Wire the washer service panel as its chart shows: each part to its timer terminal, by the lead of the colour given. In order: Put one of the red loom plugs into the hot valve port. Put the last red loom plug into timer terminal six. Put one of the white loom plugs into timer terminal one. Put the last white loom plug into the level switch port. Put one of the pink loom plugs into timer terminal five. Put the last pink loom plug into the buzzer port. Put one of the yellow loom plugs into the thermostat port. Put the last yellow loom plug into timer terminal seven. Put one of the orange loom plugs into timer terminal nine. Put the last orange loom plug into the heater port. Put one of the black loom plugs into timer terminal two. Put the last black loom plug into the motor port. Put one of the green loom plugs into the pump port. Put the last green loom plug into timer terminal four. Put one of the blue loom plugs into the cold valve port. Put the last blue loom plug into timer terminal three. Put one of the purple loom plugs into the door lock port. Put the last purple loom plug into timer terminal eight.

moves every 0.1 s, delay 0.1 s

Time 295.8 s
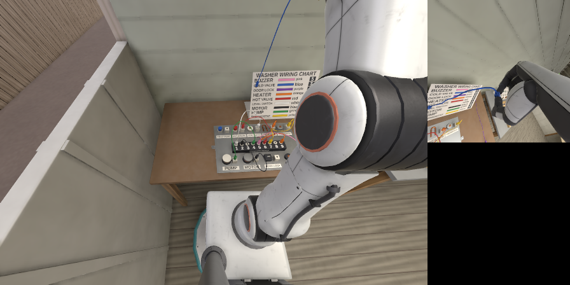C557 R573528398533594510556472578001t523549654i527578657m509565588r485561579l468560571e540530274 E500556

R439499497496480503500
R438499498495480503500
R439499498496480502500
R439499498496480502500
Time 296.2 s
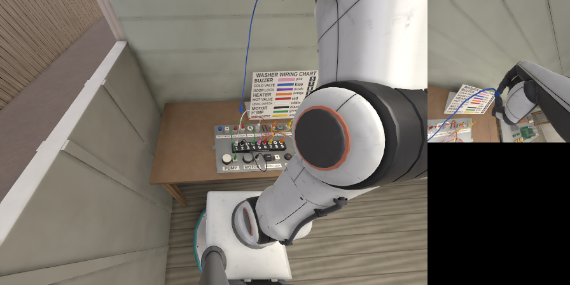C557 R549528397529595512535478591001t523549654i527578657m509565588r485561579l468560571e538529271 E500556

R439499497496479502500
R439499498496479502500
R439499498497479502500
R438500499497479502500
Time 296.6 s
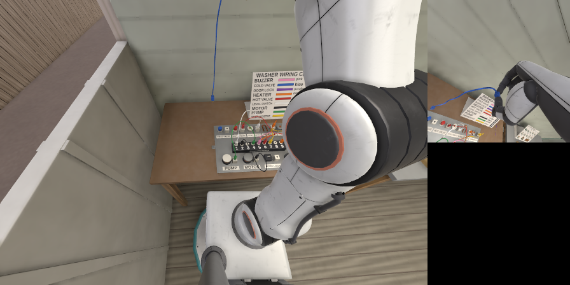C557 R518528395524596514501485599001t523549654i527578657m509565588r485561579l468560571e536529272 E500556

R440500498497479501500
R439501498497479501500
R439503498497479501500
R439506499497479501500
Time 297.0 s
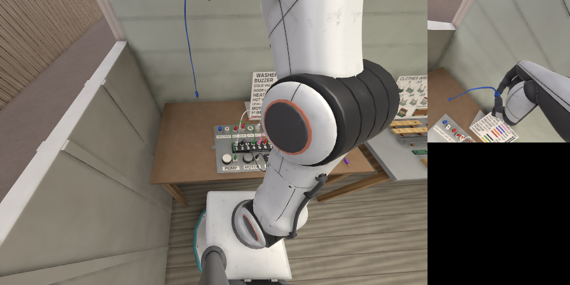C557 R491528394520596517470490595001t523549654i527578657m509565588r485561579l468560571e531531279 E500556

R441513499497479501500
R443519499496479500500
R447528500494480499500
R452536501493481498500
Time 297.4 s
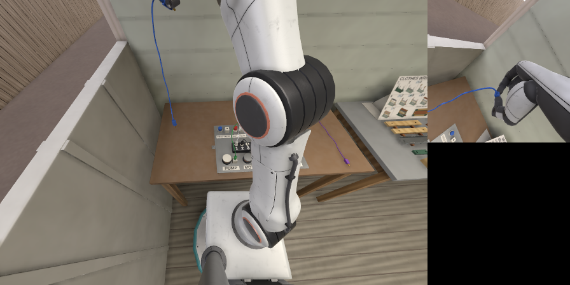C557 R465535393517597517442496581001t523549654i527578657m509565588r485561579l468560571e523534287 E500556

R460544501492482497500
R467551501490483497500
R477556502489485497500
R485559503488486497500
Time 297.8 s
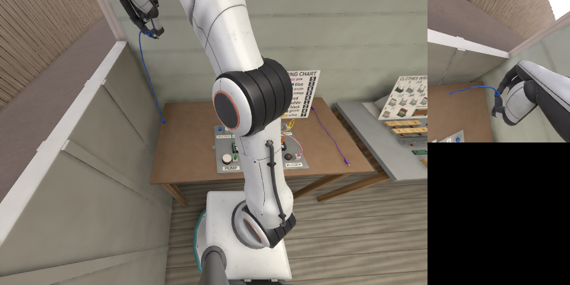C557 R448556393520598508423511563001t523549654i527578657m509565588r485561579l468560571e516539296 E500556

R492561503487486497500
R497562504487488498500
R502562503486489499500
R507561503486490499500
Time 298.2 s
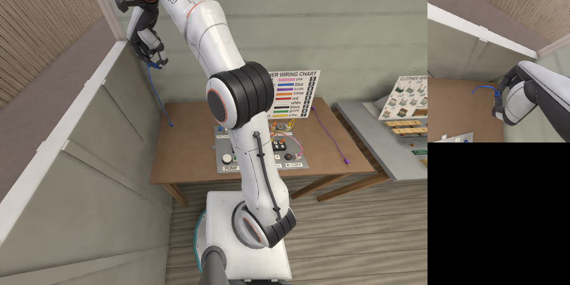C557 R445583393525597494413525543001t523549654i527578657m509565588r485561579l468560571e513544303 E500556

R512560503486491501500
R517558502486493502500
R525556502487495503500
R529551503488496504500
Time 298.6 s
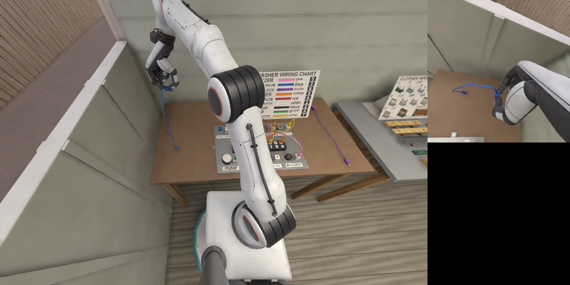C557 R450610393526594477408532524001t523549654i527578657m509565588r485561579l468560571e513550312 E500556

R521530501492498503500
R508510500
Rt507527485
Rt507524487i505478485
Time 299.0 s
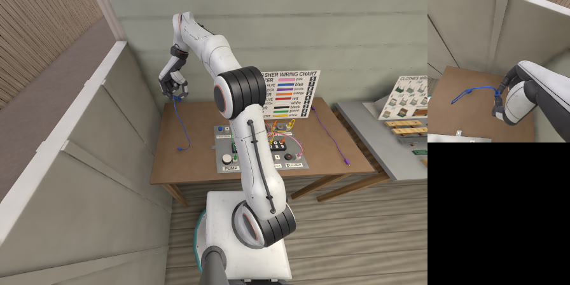C557 R457622393524592468407531519001t523549654i527578657m509565588r485561579l468560571e516553317 E500556

Rt506520490i503482489m500500498r500501498l500501499
Rt505516492i503486491m500501497
R502498499t504513494i502489494m500500499
R503498499r499500500l501500501
